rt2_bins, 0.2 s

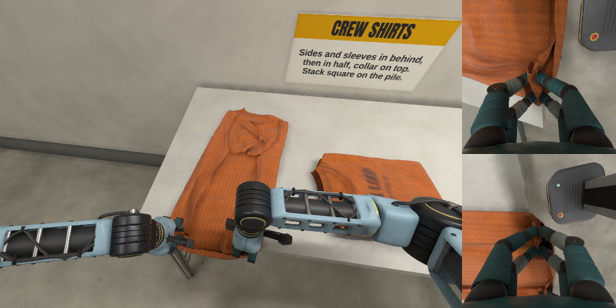R 315 -14 844, 0 0 -100, -98 18 0, 0, tips 18 -8 131, 19 7 132, -19 5 131, -19 -8 131. L 329 192 824, 34 -4 -94, -93 12 -34, 0, tips 18 1 131, 19 -15 132, -19 -10 133, -19 6 132. Base. Head 6 49. Camera 130 9 1414, 66 7 -75, 10 -99 0

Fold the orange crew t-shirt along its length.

0 130 128 139 128 128 128 255 128 128 128 128 128 128 128 128 128 128 128 128 131 127 144 129 138 127 255 128 128 128 128 128 128 128 128 128 128 128 128 128 128 128 128 128
